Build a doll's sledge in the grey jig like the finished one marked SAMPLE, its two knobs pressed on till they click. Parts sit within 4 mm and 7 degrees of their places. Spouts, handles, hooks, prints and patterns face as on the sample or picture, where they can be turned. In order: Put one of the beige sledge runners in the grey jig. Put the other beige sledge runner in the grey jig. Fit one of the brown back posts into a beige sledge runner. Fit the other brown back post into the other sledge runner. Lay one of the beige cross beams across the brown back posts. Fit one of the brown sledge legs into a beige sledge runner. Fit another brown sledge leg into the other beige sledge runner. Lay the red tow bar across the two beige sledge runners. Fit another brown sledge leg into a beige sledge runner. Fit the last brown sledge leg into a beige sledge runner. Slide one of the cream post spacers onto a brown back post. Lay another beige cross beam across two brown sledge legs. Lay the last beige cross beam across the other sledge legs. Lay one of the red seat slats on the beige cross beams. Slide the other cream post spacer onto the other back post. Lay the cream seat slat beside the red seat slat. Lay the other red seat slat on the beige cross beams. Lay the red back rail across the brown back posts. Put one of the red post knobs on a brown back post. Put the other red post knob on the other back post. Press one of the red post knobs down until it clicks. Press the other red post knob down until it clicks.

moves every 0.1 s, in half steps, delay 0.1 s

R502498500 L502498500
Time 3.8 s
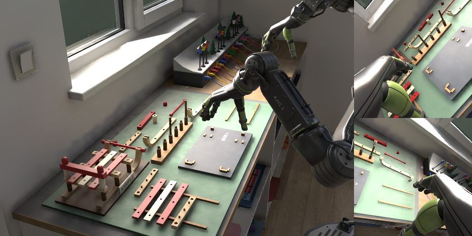C528 R587617589500600500425500566096t515488623i521606624m504606625r487607622l472604602e653578632 L532638501500600500576500435096t515512623i521394624m504394625r487393622l472396602e587633436

hold
R504498500 Li501500500r500511501l500502501
Li502500500m501500500r500542494l502524507
Lm502500500r502564467l506554496
Lr503552448l507562468
Li501500500r502525456l504539454
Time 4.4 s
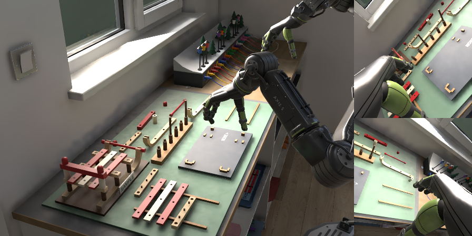C528 R587617589500600500425500566096t515488623i521606624m504606625r487607622l472604602e653578632 L532638501500600500576500435096t515512623i523395624m505394625r488436614l474422609e587633436

Ll502512462
Lr500500495
Lr500499495l501499494
Rm500498500 Lr500500498l500500498
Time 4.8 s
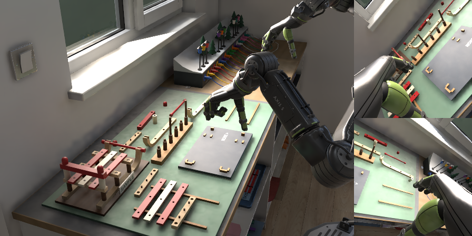C528 R587617589500600500425500566096t515488623i521606624m504606625r487607622l472604602e653578632 L532638501500600500576500435096t515512623i524395624m506394625r490461571l479461562e587633436

Ri498500500m500481499r500489501l500498501 Lr500500498
Ri496500500m500456485r500458494l502476507 Lr500500498
Ri495500500m502444462r502436467l506446496 Lr500500498
Rm502458456r503448447l507438468
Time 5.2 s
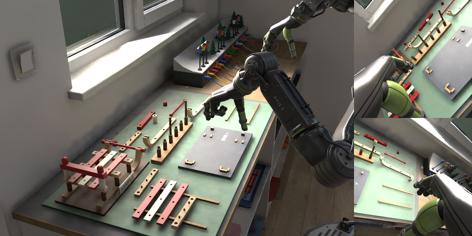C528 R587617589500600500425500566092t515488623i519606624m504585623r487591622l472598605e653578632 L532638501500600500576500435096t515512623i524395624m506394625r490460568l478461560e587633436

Ri498500500m502481468r502475456l504461454 Lr500500499
Rl502488462
Rm500499493
Rm500500495r500501495l501501494
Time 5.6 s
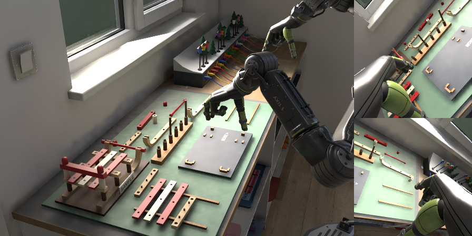C528 R587617589500600500425500566071t515488623i516605624m506544579r490539571l478538565e653578632 L532638501500600500576500435096t515512623i524395624m506394625r490460566l478461560e587633436

hold
Rl500500499 Le496514510
Le494524516
Rt500504501i500496501 L502496502t500496501i500506501m500505500e492524518
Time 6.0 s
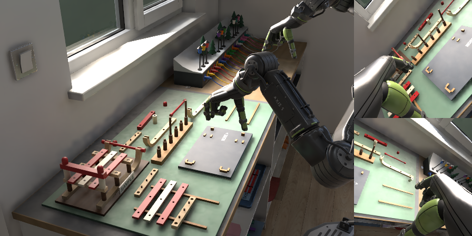C528 R587617589500600500425500566072t515488623i516605624m506544574r490540567l479539560e653578632 L532639501500600500576500435096t515512623i524395624m506394625r490460566l478461560e587634436

R508504508500502500500t500512501i499489501 L506502518t500488501i500515501m500512500
R514508516500504500500t500511501i500488501e514492508 L509508538500498500500t500489501i500514501m500512500
R518512522500504500500t500513500i500486500e522482510 L513514560t500487500i500511500m500512500
R519512524500506502500t500512500i500487500e522490514 L516518574500496500500t500488500i500511500m500512500e478472508
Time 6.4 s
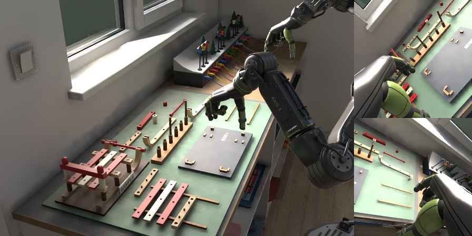C528 R588618590501600500426500567057t515498624i515595625m506544574r490540567l479539560e655578633 L533640505500600500576500435082t515502624i524408626m506404625r490460566l478461560e585635439

R519512524500506500500t500513500i500487500 L517516570t500487500i500511500m500512500
R516512522500504500500t500514500i500487500 L511512562500496502500t500487500i500511500m500512500
R516512520500506500500t500512500i500488500 L511514558t500488500i500512500m501512500e476444504
R518512518500506500500t500510500i500488500 L511512552502498500500t500490500i500511500m501512500e476458512
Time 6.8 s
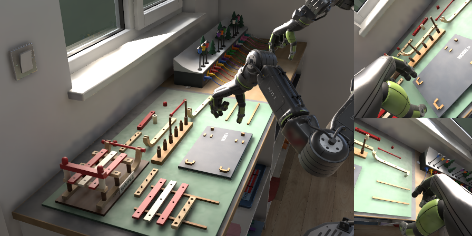C528 R591621595500600500428500570034t515512624i515579625m506544574r490540567l479539560e659577637 L536644520500600499578499437054t515488624i524420626m506418625r490460566l478461560e579625440

R518510518500504500500t500509500i500489500 L511512548502496500500t500491500i500506500m500505500
R516510520500504500500t500509500i500493500 L511512546t500498500i500504500m500505500
R516510520500504500500t500509500i500495500 L511512546t500497500m500503500
R516512520500506500500t500502499i500496499 L511512548500498500500i500503499m500502499
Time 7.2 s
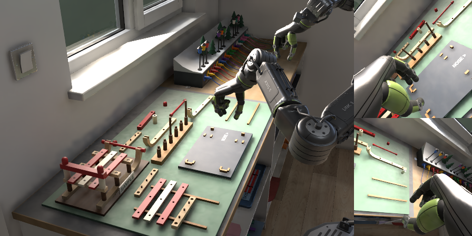C528 R595624600500600500431500572015t515524624i515566625m506543574r490540567l479539560e662579640 L538647531500600500579500438033t515477624i524430626m506428625r490460566l478461560e574623445

R523516528500508500500t501515495i502482494m500500498r500500497l500500498 L513516566500496500500t501485497i499508498m500507498r500499498l501500498
R531522539500510500500t500504499i500496499m501500500r500500499l501500500 L518524588500496500500t500496499i500502499m500502499r500499500l501500500
R533528545500510500500t502519494i503485494m500500498r500500498l500500499 L522526600500496500500t501488497i500505499m500506499r500499498l500500498
R533528545500510500500t499495502i498509503m500500501r500500501l500500501 L520526602500496500500t499506501i501495501m500497501r500500501l500500501
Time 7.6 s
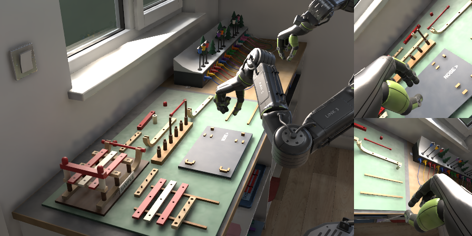C528 R599628606500600500435500576000t516536622i517554622m506543573r490540565l479539559e667582644 L541651545500600500580499440018t516469623i523437624m506434624r490460565l479461559e567636462

R533526545500510500500t500504499i500497499m499500500r500501500l500500499 L520526600500496502500
R533526543500512500500t499491504i498510504m500500502r500500501l500500501 L520526598500494502500t499508502i500495501
R535528543500512500500t499494502i499506502m500500501 L520526598
R535528545500510500500 L520528598500496500500
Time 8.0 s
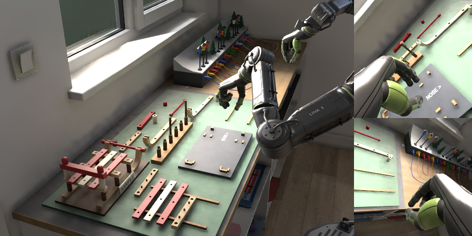C528 R606635616500600499442501581000t516537622i516556623m506543574r490540565l478539559e675586649 L545657568500600499582499443027t515474624i524432625m506432625r490460566l479461559e564645486

R533526543500510500500 L520528598500494500500
R533526543502510500500t500499500 L520526598
R531526543502510500500 L520526598502496502500
R529524539500510500500 L518526598502496502500
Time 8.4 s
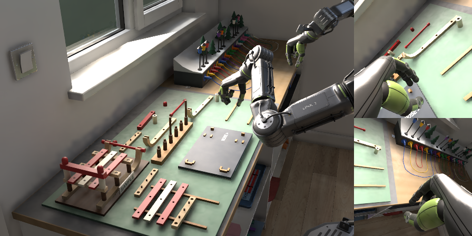C528 R614641625500600500448500586007t515531624i515562625m506544574r490540566l478539560e685591654 L550664590501600499584499446029t515475624i524432625m506431625r490460566l479461560e566648508

R527522537500510500500 L518526598502496500500e524492585
R525520533500508500500 L518526596502494500500e528486585
R521516526500508500500 L518526596
R518514520500506500500 L518526594502496500500
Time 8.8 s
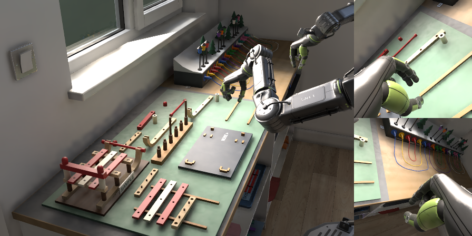C528 R620647634500600500455500589007t515531624i515562625m506544574r490540566l478539560e693594656 L554670613500600499586499449029t515475624i524432625m506431625r490460566l479461560e572646527

R514510516500504500500 L516524584502496500500
R512506512502504500500 L513520572502496500500
R506502504 L509516554e527474551
R502500500 L505510538502498500500e513468538
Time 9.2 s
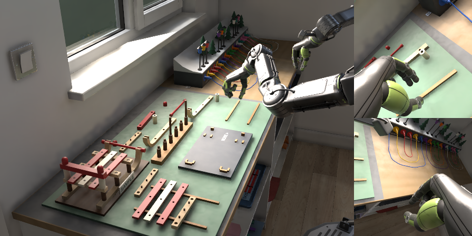C528 R623650638500600500458500591007t515531624i515562625m506544574r490540566l478539560e698596657 L558675632500600499587499452029t515475624i524432625m506431625r490460566l479461560e582642544

R500498498500500500500 L502504520e508480520
Le504494508
hold
hold
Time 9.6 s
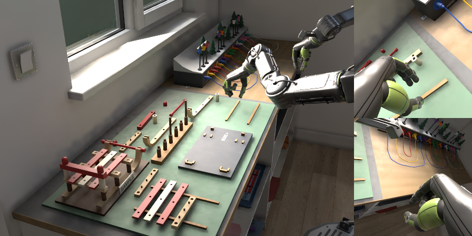C528 R623650639500600500458500591007t515531624i515562625m506544574r490540566l478539560e698596657 L559677638500600499588499452029t515475624i524432625m506431625r490460566l479461560e584638549

hold
hold
R500496494 L500496496
hold
hold
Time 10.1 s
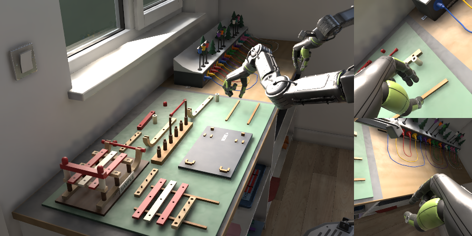C528 R623650638500600500458500591007t515531624i515562625m506544574r490540566l478539560e698596657 L559677638500600500588500452029t515475624i524432625m506431625r490460566l479461560e584638549

hold
R500496498 B502502501
B510510503
B521520506
